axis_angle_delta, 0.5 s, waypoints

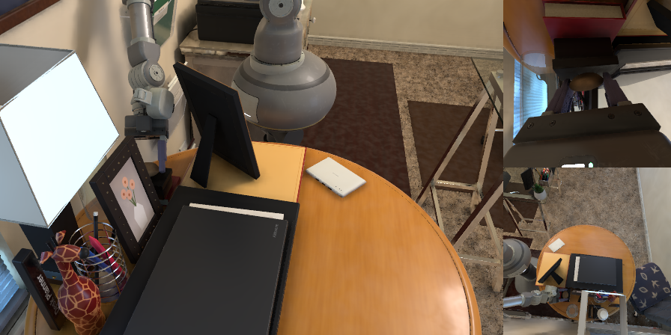R 542 186 850, 38 65 -66, -87 50 0, 57. Camera 758 949 1468, -43 -64 -63, -83 55 0

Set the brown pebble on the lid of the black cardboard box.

position: 0.1 -0.5 1.1; gripper: 7.3
